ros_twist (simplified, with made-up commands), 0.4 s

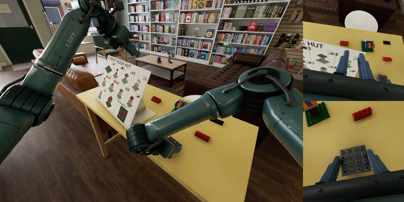R 436 -69 44, 48 -53 -70, -74 -67 0, 63. L 640 84 341, 50 -50 -71, -72 -70 -1, 22. Base. Camera 118 2 453, 84 2 -55, 3 -100 0

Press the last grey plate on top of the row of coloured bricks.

right_twist: {linear: {x: 0.157, y: -0.032, z: 0.131}, angular: {x: 0.12, y: 0.12, z: 0.17}}
right_gripper: {position: 0.053}
left_twist: {linear: {x: 0.000, y: 0.000, z: 0.000}, angular: {x: 0.00, y: 0.00, z: 0.00}}
left_gripper: {position: 0.022}
cmd_vel: {linear: {x: 0.000, y: 0.000}, angular: {z: 0.000}}
